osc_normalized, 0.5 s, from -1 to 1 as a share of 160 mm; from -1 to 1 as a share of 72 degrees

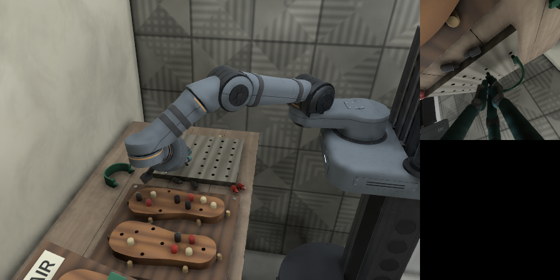R 559 100 53, -11 -80 -59, 99 -1 -16, 9. Camera 340 926 648, 15 -83 -54, -98 -17 0

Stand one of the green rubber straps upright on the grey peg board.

[0.001, 0.005, -0.006, 0.000, 0.000, 0.000, 1.00]
